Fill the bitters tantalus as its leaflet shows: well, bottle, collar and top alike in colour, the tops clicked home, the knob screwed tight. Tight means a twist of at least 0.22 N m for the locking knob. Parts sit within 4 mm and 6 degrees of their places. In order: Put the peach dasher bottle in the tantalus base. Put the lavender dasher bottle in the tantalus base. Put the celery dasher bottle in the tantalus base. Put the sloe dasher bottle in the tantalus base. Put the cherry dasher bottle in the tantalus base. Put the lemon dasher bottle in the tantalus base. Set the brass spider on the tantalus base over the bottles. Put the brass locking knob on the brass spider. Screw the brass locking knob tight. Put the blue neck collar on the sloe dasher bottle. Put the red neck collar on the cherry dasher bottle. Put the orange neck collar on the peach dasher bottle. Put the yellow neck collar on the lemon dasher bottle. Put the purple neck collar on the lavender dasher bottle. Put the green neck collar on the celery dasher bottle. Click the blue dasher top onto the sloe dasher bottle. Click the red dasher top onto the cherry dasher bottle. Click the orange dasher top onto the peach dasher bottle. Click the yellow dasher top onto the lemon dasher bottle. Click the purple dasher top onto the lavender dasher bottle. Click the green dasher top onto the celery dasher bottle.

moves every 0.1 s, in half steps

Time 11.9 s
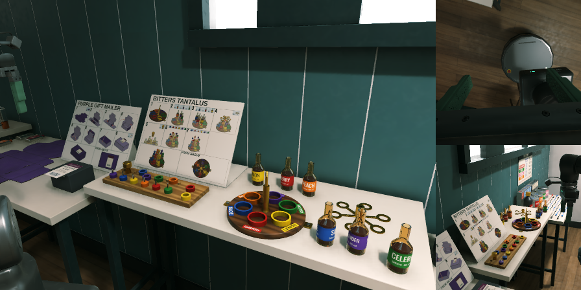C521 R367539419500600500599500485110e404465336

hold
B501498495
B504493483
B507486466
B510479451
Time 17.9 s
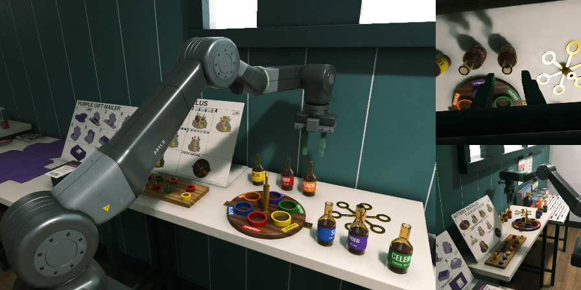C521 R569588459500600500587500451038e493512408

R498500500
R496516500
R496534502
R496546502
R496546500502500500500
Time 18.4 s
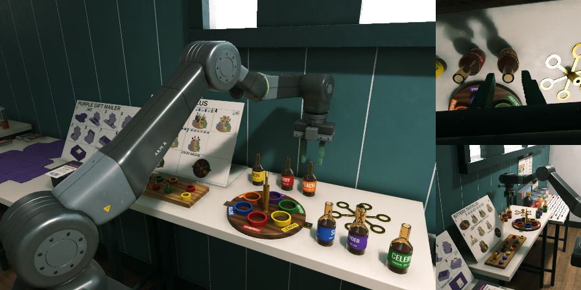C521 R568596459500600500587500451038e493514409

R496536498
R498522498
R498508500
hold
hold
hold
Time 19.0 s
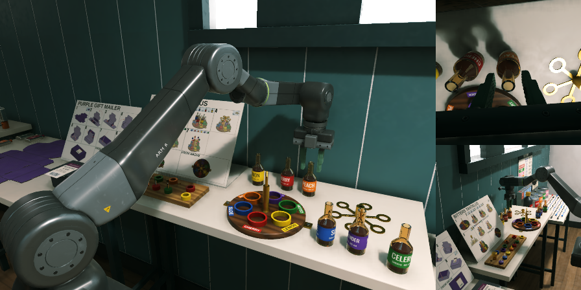C521 R568601459500600501587500451038e494516409

R498498500500500500462
hold
hold
hold
hold
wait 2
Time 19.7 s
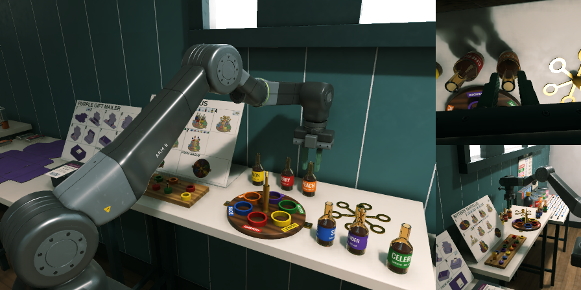C521 R568601459500600501587500451017e494516409

hold
R496496498
R490478493
R481456489
R453446477
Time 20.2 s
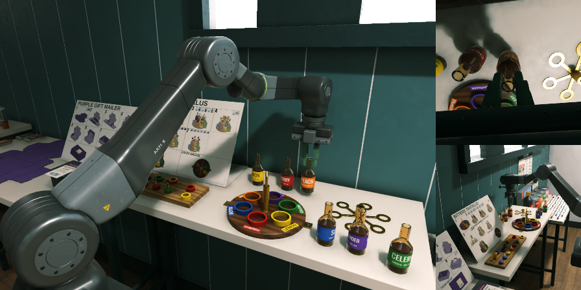C521 R566595457500600501587500451017e492512408

R424448465
R404454461
R398462465
R396468471
R396470473
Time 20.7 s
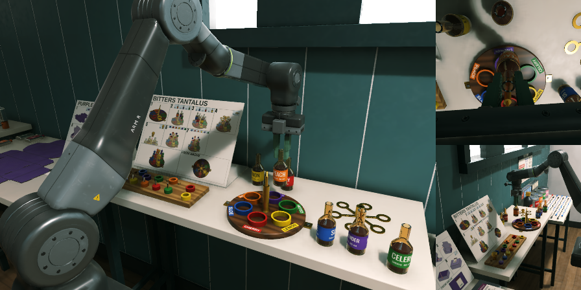C521 R540585448500600501587500451017e474490397

R395478475
R401490477
R429512483
R462532491
R486534497
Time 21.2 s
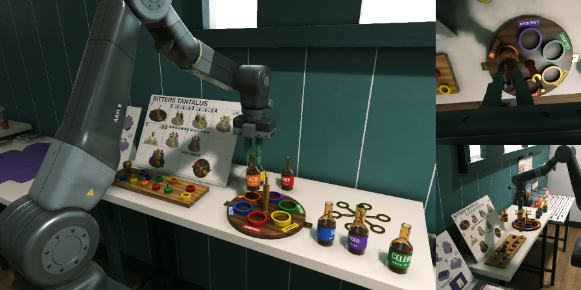C521 R521588444500600500587500451017e462481391

R496520498
R498506498
hold
R498498498
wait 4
R500498498
hold
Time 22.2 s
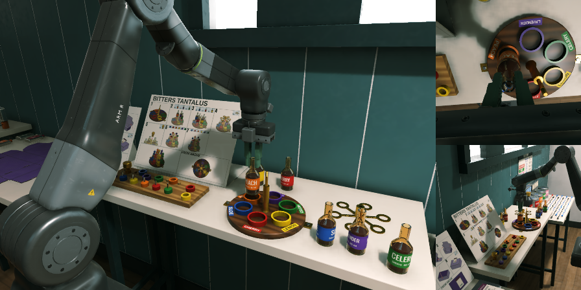C521 R521590444500600501587500451017e462482392

hold
hold
R498510500
R498520502
R498524502
R498520500
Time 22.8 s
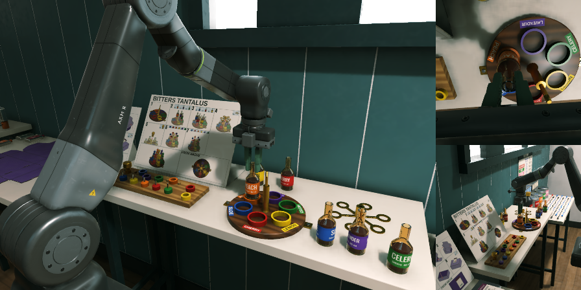C521 R521594445500600500587500451017e464483393

R498516498
R498512498
R498508500
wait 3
R498498498500500500520
hold
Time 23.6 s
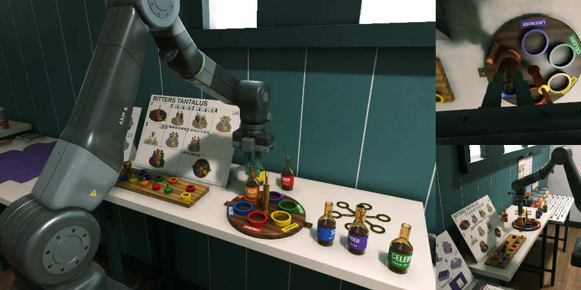C521 R521597445500600500587500451017e464484395

hold
hold
hold
hold
R500486498
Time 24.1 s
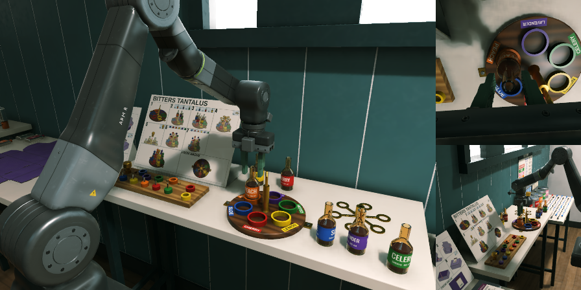C521 R521596444500600500587500451037e464484395

R500466498
R513446489
R534436472
R553444454
R566464438
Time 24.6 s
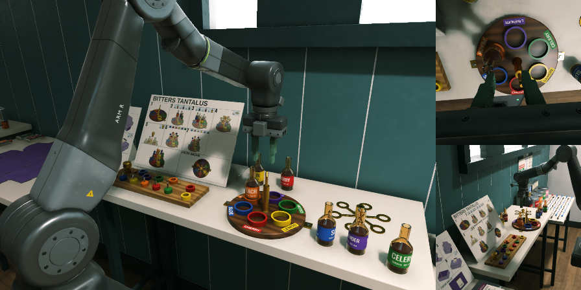C521 R530583437500600501587500451037e464481388

R573480431
R575488429
R573494429
R573498427
R571498427
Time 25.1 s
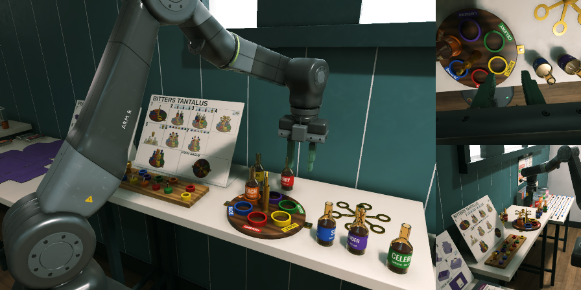C521 R551581418500600501587501451037e474482382

R571498427
R571500427
R571502427
R569506431
R565512434
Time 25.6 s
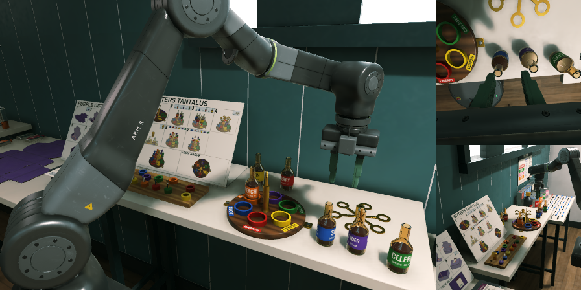C521 R570582399499600501587501451037e487487376

R552518445
R535524462
R519524479
R507518490
R500508496
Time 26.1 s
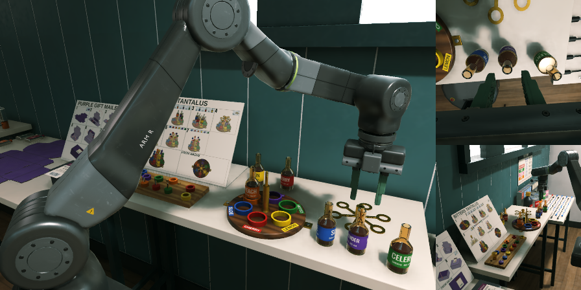C521 R578588391500600501587501451037e495492373

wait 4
R496498502
hold
hold
hold
R496518500
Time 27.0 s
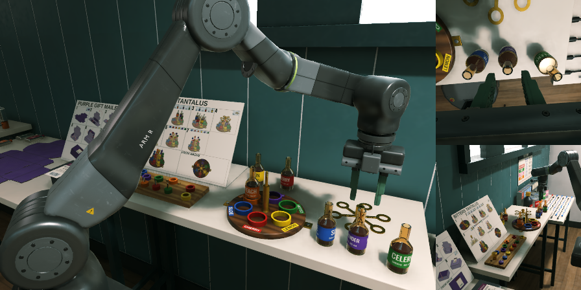C521 R578588392500600500587500451037e495492374

R494538502
R496548502
R498544500
R498534498
R496520498
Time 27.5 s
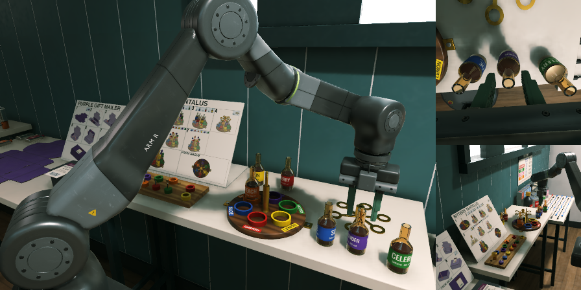C521 R578599392500600500587500451037e498496375

R496508500
hold
hold
hold
R498498500500500500462
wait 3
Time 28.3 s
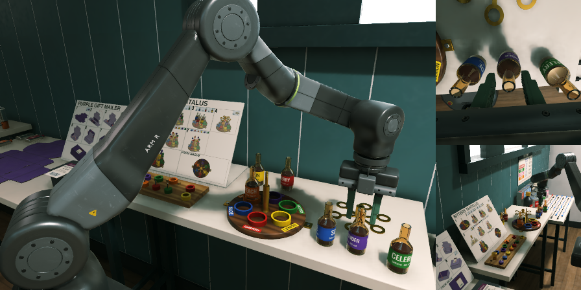C521 R577601392500600500587501451037e498496375

hold
hold
hold
hold
R498486504
R499466510
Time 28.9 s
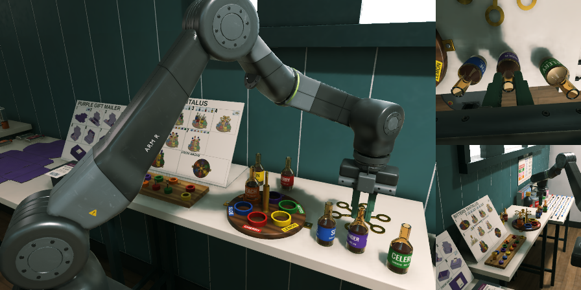C521 R578599393500600500587501451017e498496375

R498452534
R494450566
R482456587
R462466590
R444470584
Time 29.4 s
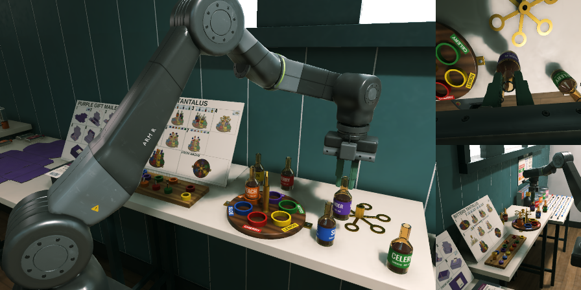C521 R572588412500600500587500451017e493494382

R431472577
R423476573
R421478571
R419482569
R417482567
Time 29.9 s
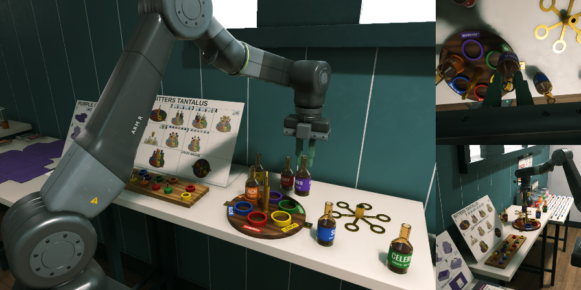C521 R552583432500600500587500451017e479488389

R419488565
R424500563
R440516550
R464532528
R485534509
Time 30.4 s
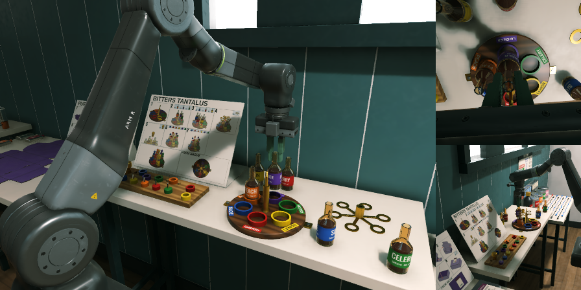C521 R537587445500600500587500451017e471486394

R496522500
R498510498
hold
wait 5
R500498498
hold
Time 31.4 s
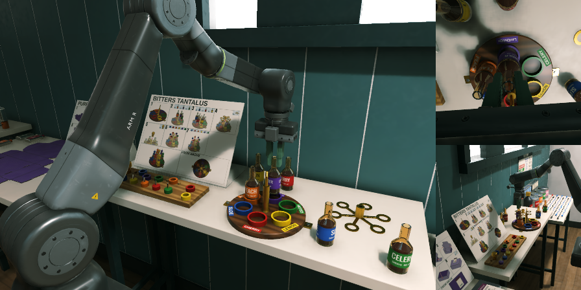C521 R537589445500600500587500451017e472487395

hold
hold
R498508500
R498520500
R498524500
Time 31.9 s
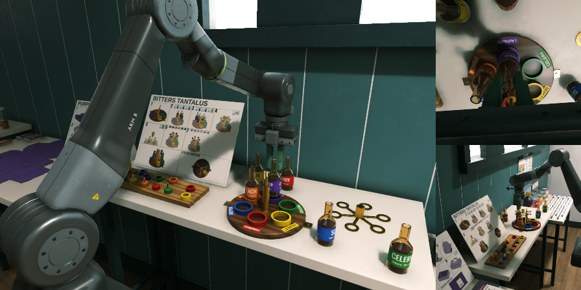C521 R537593445500600500587500451017e473488396

R498520500
R498516500
R498514498
R498508498
hold
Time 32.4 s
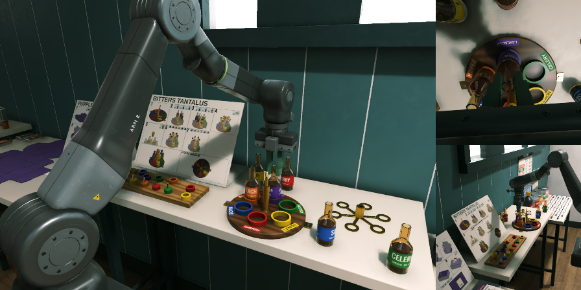C521 R537597445500600500587500451017e474490397

hold
R498498500500500500521
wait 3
R498498498
hold
R498494498
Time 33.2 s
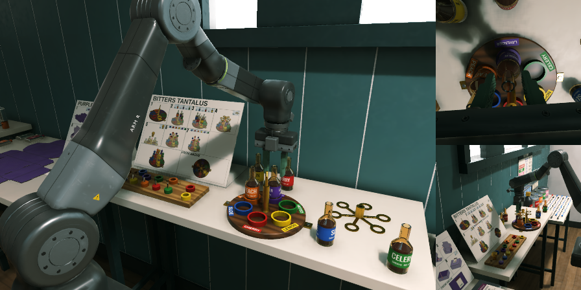C521 R537597445500600500587500451038e474490397

R498476498
R502456494
R518444473
R535442450
R551456433
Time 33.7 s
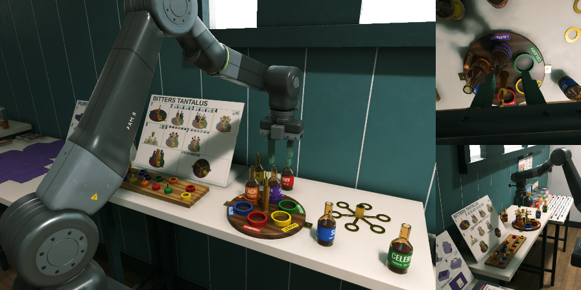C521 R541586439500600500587500451038e473486392

R559476426
R563488422
R566492420
R564494418
R564496420
